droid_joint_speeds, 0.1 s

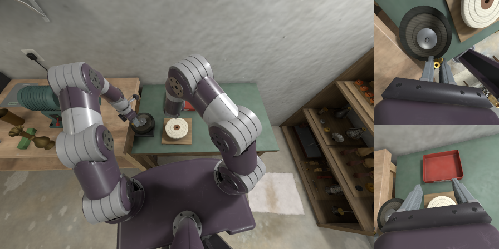R joints -29 30 29 105 54 -35 162, 518 -52 1031, 71 -14 -69, -19 -98 0, 75. L joints 5 45 11 96 12 33 112, 461 195 972, -8 -12 -99, -80 -59 13, 18. Torso joints 827. Base. Camera 7 -13 1685, 47 -10 -87, -20 -98 0

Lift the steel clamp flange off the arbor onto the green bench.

[-0.37, 0.20, 0.04, -0.20, 0.00, -0.02, 0.03, 0.20, 0.53, -0.29, 0.24, 0.37, 0.85, 0.20, -1.51, 1.00, 0.000, 0.000, 0.000, 0.00]
